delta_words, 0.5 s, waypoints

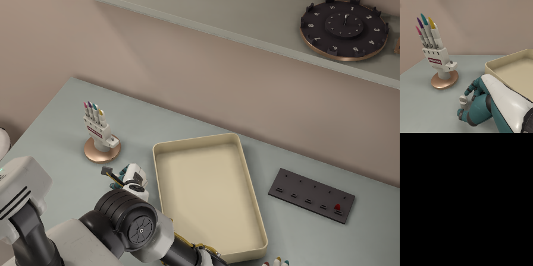R -263 1429 983, -58 74 33, 49 0 87, 21, tips 15 22 124, 15 72 126, 6 44 74, -10 40 66, -22 39 60. Base. Camera 2290, -1 78 63, 100 1 0

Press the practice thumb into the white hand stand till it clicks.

R left 1 away 2 tipaway 0 close 10t500507500i500491500m500500500r500500500l501500500 B500500500
